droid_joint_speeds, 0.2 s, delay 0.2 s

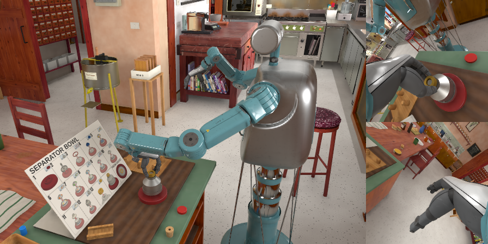R joints 56 37 -31 120 42 -109 44, 486 -219 1130, 0 0 -100, 100 0 0, 96, tips 15 -12 123, 21 106 124, 4 106 125. L joints 57 41 -39 51 86 -108 -116, 464 374 937, 0 0 -100, 49 87 0, 30, tips 15 -22 125, 21 -67 126, 4 -67 125. Torso joints 380. Base. Camera -87 1302 1697, 36 -83 -44, -92 -39 -1

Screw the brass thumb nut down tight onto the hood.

[0.00, 0.00, 0.00, 0.01, 0.00, 0.00, 0.00, 0.00, 0.000, 0.000, 0.000, 0.000, 0.000, 0.000, 0.000, 0.000, 0.000, -0.87, 0.47, 0.65, 1.08, 0.23, 1.06, 1.85, 0.62, 0.003, 0.019, -0.002, -0.002, -0.024, -0.002, 0.000, -0.023, 0.001, 0.000, 0.000, 0.000, 0.00]
